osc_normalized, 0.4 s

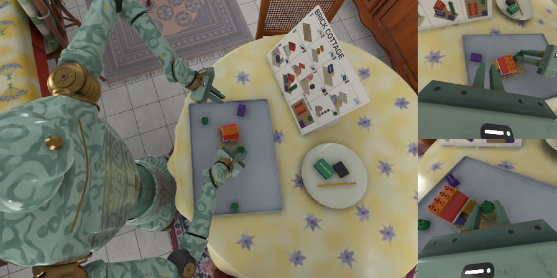R 533 115 56, 57 56 -60, 70 -72 0, 31. L 460 300 159, 72 -26 -65, -33 -94 1, 12. Base. Camera 384 -83 1039, 2 25 -97, 100 -6 1

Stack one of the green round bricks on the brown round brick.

[0.002, 0.001, -0.039, -0.016, 0.012, -0.003, 1.00, 0.000, 0.000, 0.000, 0.000, 0.000, 0.000, 0.79, 0.000, 0.000, 0.000]
